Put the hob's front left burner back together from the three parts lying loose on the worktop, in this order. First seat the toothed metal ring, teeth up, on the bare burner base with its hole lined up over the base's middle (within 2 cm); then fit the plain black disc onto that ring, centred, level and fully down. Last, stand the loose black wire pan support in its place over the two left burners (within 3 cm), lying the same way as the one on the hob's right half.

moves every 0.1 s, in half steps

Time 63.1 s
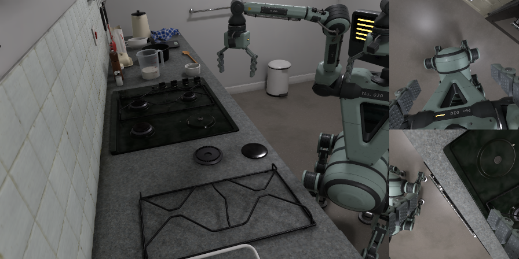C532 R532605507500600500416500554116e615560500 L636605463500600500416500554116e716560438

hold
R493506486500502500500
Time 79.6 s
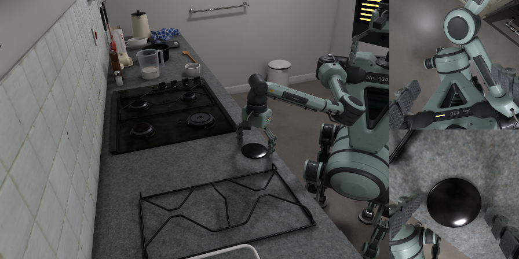C532 R539650445500600500429500570108e617623453 L636588463500600500416500554116e716542438

hold
hold
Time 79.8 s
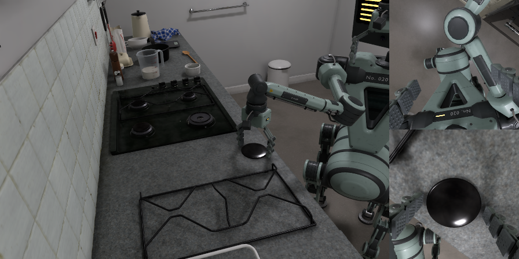C532 R539650445500600500429500570097e617622453 L636588463500600500416500554116e716542438

hold
hold
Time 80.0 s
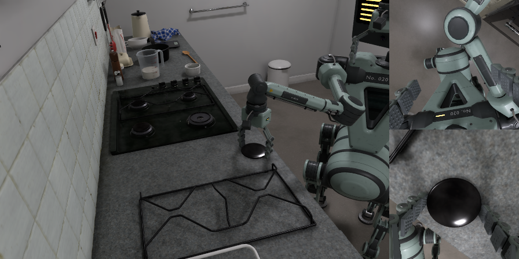C532 R539650445500600500429500570091e617622453 L636588463500600500416500554116e716542438

hold
hold
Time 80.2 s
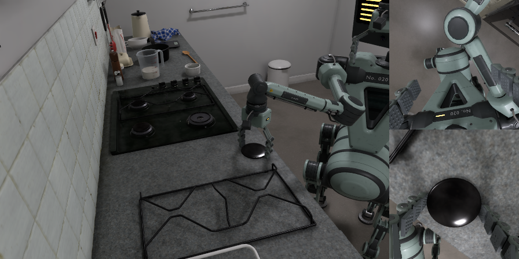C532 R539650445500600500429500570090e617622453 L636588463500600500416500554116e716542438

hold
hold
R499474502
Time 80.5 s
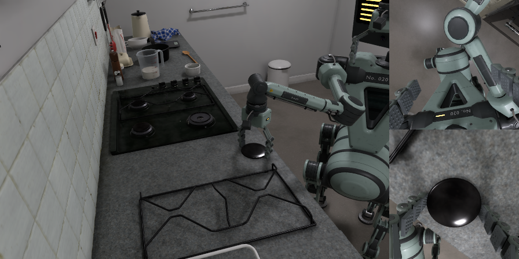C532 R539650445500600500429500570090e617622453 L636588463500600500416500554116e716542438

R495446506e490462502 Le500502500
R479430525e477440507
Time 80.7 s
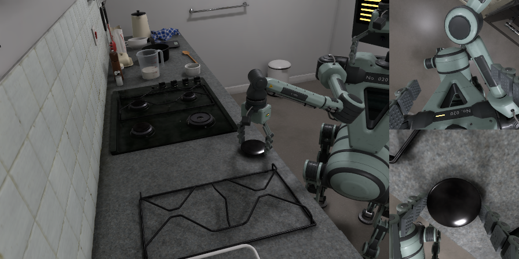C532 R539646445500600501429500570090e616619453 L636588463500600500416500554116e716543438

R462436548e463438513
R445460569e458442518
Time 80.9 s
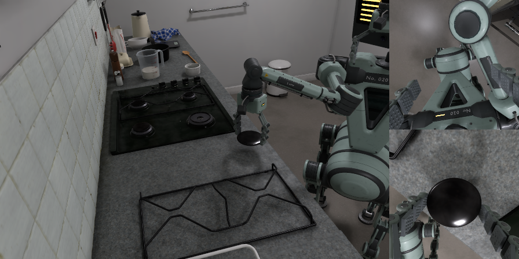C532 R535637450500600500429500570090e612612454 L636588463500600500416500554116e716543438

R435486580e458440522
R431496585e458434529
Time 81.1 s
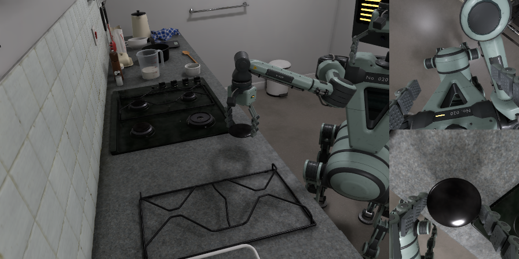C532 R528636459501600500429501570090e607605457 L636588463500600500416500554116e716543438

R433498585e453440533
R433498585e448444540
